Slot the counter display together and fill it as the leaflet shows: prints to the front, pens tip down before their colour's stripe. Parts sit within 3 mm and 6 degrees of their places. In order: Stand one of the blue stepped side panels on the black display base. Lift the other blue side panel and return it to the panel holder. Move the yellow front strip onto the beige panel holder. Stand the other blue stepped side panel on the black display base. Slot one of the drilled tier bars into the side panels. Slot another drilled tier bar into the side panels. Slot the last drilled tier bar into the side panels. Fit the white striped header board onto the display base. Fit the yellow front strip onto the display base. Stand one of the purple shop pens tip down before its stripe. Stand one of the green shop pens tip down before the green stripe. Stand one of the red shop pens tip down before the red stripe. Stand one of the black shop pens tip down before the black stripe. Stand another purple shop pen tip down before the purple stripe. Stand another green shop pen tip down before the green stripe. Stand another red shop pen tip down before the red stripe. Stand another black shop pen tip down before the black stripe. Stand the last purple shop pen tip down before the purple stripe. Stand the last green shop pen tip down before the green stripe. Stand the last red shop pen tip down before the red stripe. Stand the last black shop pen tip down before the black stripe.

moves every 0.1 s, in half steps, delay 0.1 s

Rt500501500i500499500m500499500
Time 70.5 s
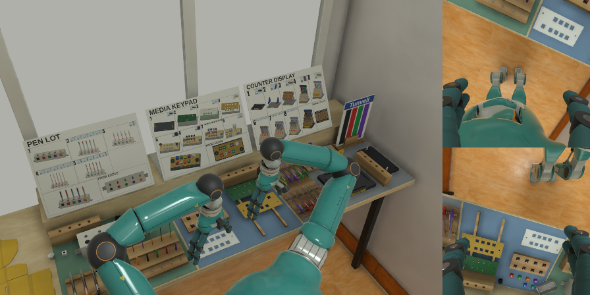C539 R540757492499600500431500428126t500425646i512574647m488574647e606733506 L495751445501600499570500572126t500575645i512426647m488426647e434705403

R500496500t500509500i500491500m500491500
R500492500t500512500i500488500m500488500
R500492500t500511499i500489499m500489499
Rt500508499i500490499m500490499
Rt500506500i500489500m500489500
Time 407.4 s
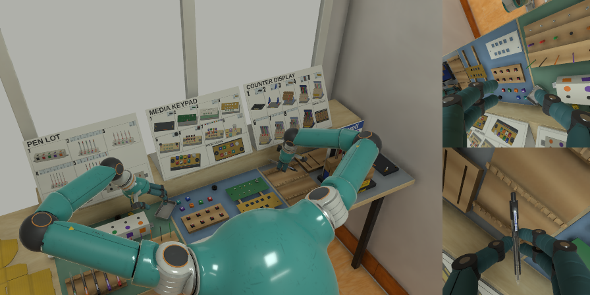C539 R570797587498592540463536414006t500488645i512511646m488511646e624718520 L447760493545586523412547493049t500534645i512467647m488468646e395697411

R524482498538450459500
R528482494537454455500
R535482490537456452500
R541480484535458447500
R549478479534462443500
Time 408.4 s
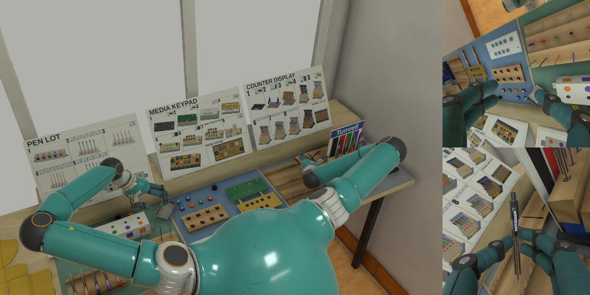C539 R596784577516538591578552465006t500488645i512511646m488511646e639712506 L447760493545586523412547493049t500534645i512467647m488468646e395697411

R593468440525490443500
R594468439522494446500
R594470442520498449500
R585482466517500455500
R569496495514500466500
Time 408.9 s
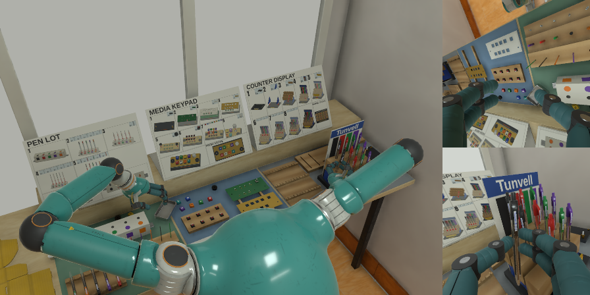C539 R622775561521508597597511478006t500488645i512511646m488511646e645706495 L447760493545586523412547493049t500534645i512467647m488468646e395697411

R544508521508500480500
R523514534
R509512525
hold
hold
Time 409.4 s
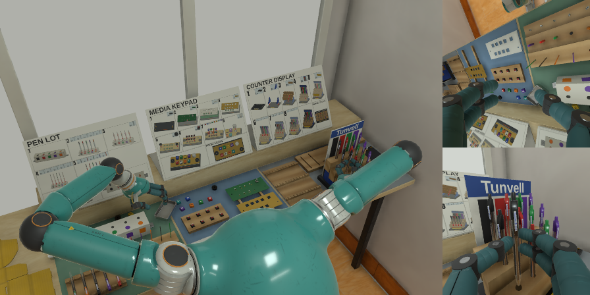C539 R631777566522500598598500478006t500488645i512511646m488511646e646708496 L447760493545586523412547493049t500534645i512467647m488468646e395697411

hold
R501502501
R501506501503500500500
R503512500506500500500
R501512499
R500512500
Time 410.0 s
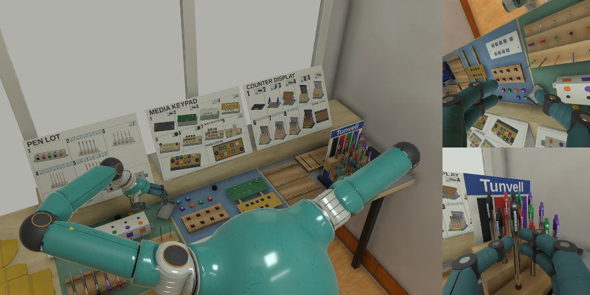C539 R631779566522497598598501478006t500488645i512511646m488511646e645711497 L447760493545586523412547493049t500534645i512467647m488468646e395697411

R500512500
R500512500
R500510500
R500510503e493506513
R501510504e492510511
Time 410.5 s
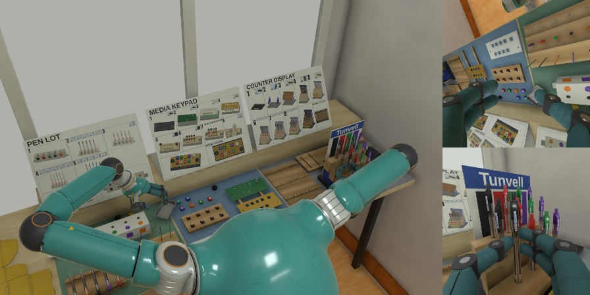C539 R632782566522498598598501478006t500488645i512511646m488511646e645713499 L447760493545586523412547493049t500534645i512467647m488468646e395697411

R500510506
R501516501500500500500
R500506503
R500508497
R499506493
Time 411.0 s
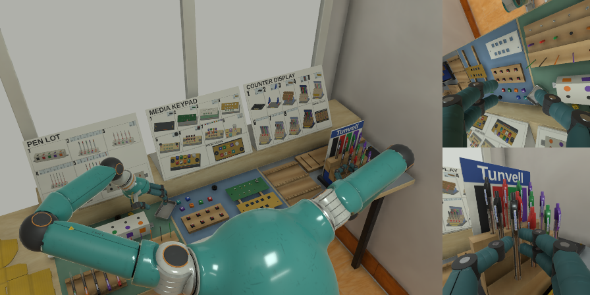C539 R632784567522497598598501478006t500488645i512511646m488511646e644716501 L447760493545586523412547493049t500534645i512467647m488468646e395696411

R496502490
hold
R501502501
R503502508
R504502510
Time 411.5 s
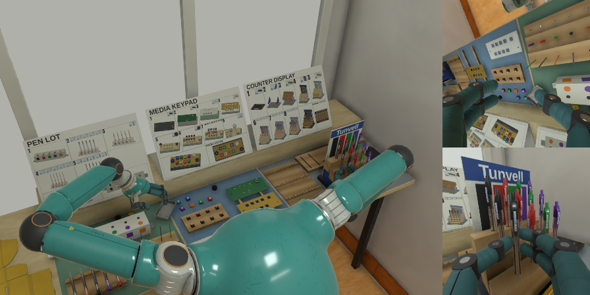C539 R631785566522497598598501478006t500488645i512511646m488511646e644717501 L447760493545586523412547493049t500534645i512467647m488468646e395696411

R501502501
R497502494
R496502490
R497502494
R501502504
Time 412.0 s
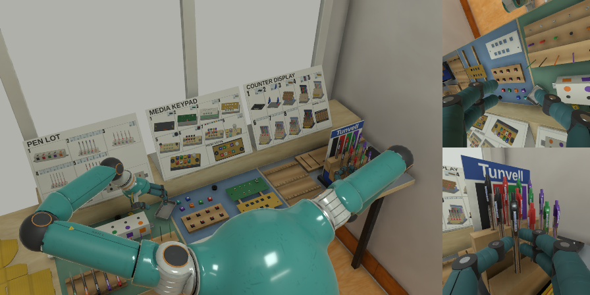C539 R631786565522497597598501478006t500488645i512511646m488511646e644717502 L447760493545586523412547493049t500534645i512467647m488468646e395696411

R504502510
R503504508
R499506501
R499508496
R499510496
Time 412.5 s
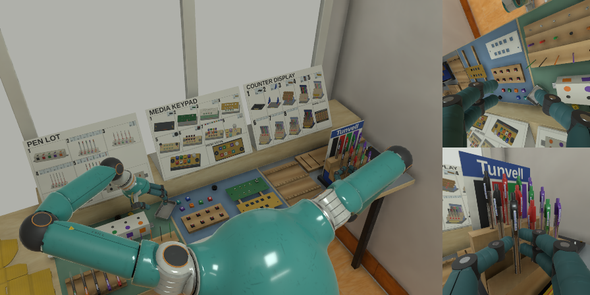C539 R631787566522497598598501478006t500488645i512511646m488511646e643718502 L447760493545586523412547493049t500534645i512467647m488468646e395696411

R499510499
R500510500
hold
hold
hold
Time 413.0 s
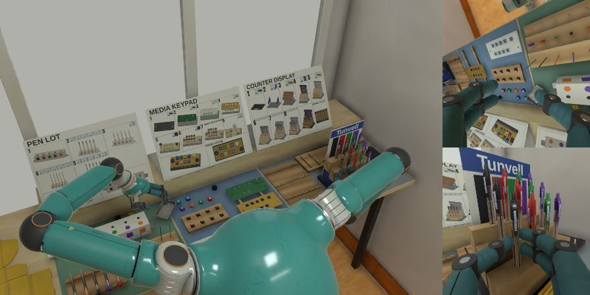C539 R631789566522497597598501478006t500488645i512511646m488511646e643720503 L447760493545586523412547493049t500534645i512467647m488468646e395696411

Rt500506498i500496499m500496499
Rt500501500i500499500m500499500
Rt500499500i500501500m500501500
Rt500498500i500502500m500502500
hold
hold
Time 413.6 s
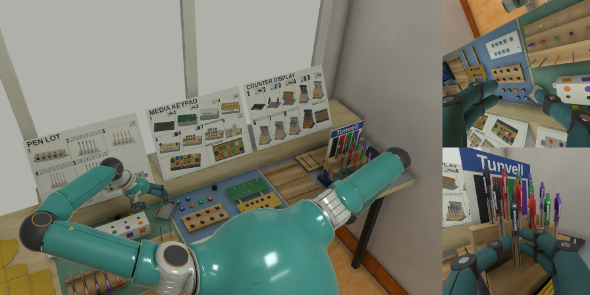C539 R631789566522497597598501478010t500486645i512513647m488513646e643720503 L447760493545586523412547493049t500534645i512467647m488468646e395696411

Ri500501500m500501500
Rt500499500i500502500m500502500
R499500493
R494500472t500499500
R490498453t500499500
R490490442
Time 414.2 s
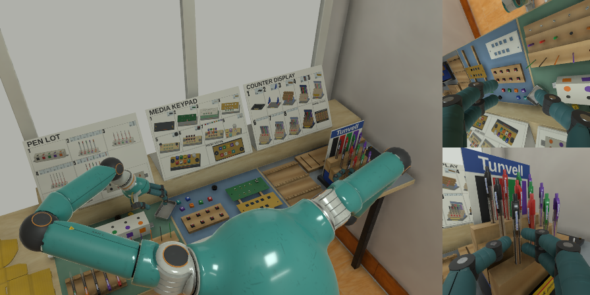C539 R631789563522497597598501478013t500485645i512515647m488515646e643720502 L447760493545586523412547493049t500534645i512467647m488468646e395696411

R494472435
R504438431
R510424436
R505452463
hold
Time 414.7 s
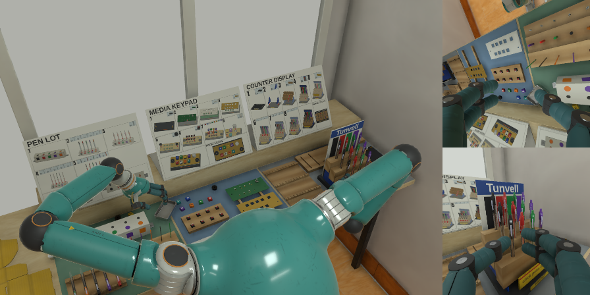C539 R630777546522497597598501478014t500484645i512515647m488515646e647710495 L447760493545586523412547493049t500534645i512467647m488468646e395696411

hold
hold
hold
hold
hold
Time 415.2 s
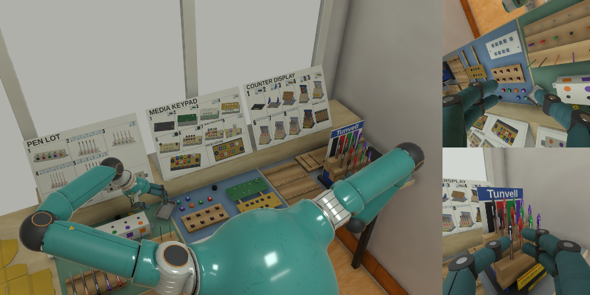C539 R631776545522497598598501478014t500484645i512515647m488515646e647709495 L447760493545586523412547493049t500534645i512467647m488468646e395696411

hold
hold
hold
hold
hold
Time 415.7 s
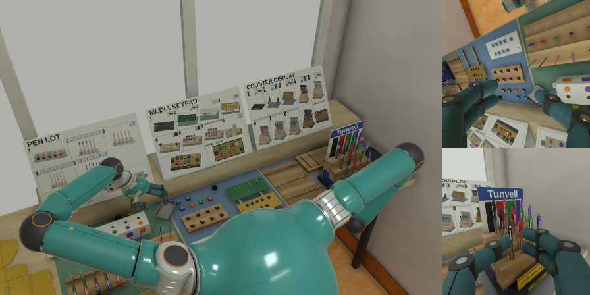C539 R631776545522497598598501478014t500484645i512515647m488515646e647709495 L447760493545586523412547493049t500534645i512467647m488468646e395696411

hold
hold
hold
hold
hold
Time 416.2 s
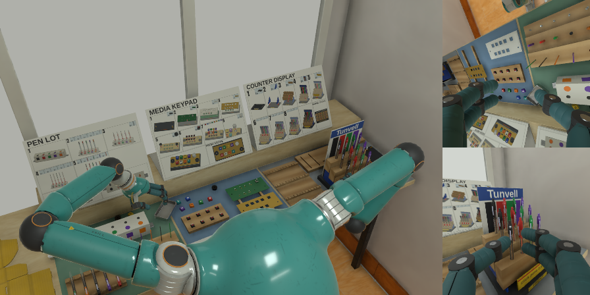C539 R631776545522497598598501478014t500484645i512515647m488515646e647709495 L447760493545586523412547493049t500534645i512467647m488468646e395696411

done
